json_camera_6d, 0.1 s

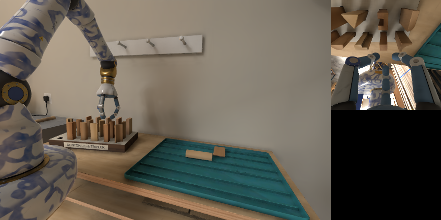R -273 28 758, -2 100 -8, 81 -3 -58, 32, tips 0 -25 146, 21 12 147, -20 11 146. Base. Camera 314, 3 -99 -15
{"arm": {"position": [-0.273, 0.028, 0.758], "rotation": [0.582, 0.077, 0.809, 0.813, -0.027, -0.582], "gripper": 0.032, "thumb": [0.000, -0.025, 0.146], "index": [0.021, 0.012, 0.147], "middle": [-0.020, 0.011, 0.146]}, "base": [0.000, 0.000, 0.000]}

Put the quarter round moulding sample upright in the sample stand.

{"arm": {"position": [-0.237, 0.000, 0.746], "rotation": [0.479, 0.056, 0.876, 0.878, -0.050, -0.477], "gripper": 0.039, "thumb": [0.000, -0.028, 0.146], "index": [0.024, 0.014, 0.146], "middle": [-0.023, 0.013, 0.146]}, "base": [0.000, 0.000, 0.000]}
